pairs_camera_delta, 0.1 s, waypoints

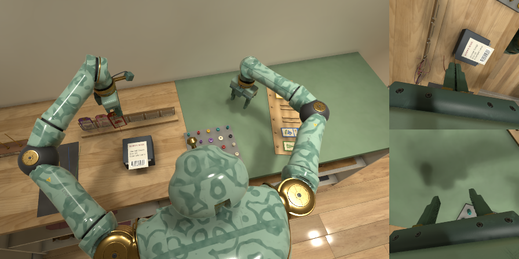R 205 -127 1099, -5 54 84, 73 59 -34, 62. L -276 -63 875, 7 54 84, 34 78 -53, 1. Base. Camera 964, 2 -51 -86

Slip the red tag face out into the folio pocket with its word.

R: position x=+17 y=-13 z=+13 rotation rx=+1.6 ry=+9.8 rz=+7.3 grip=-3 | L: position x=-8 y=-4 z=+3 rotation rx=+1.4 ry=+0.0 rz=+5.3 grip=-1 | base forward=+0 left=+0 turn_left=+0.0
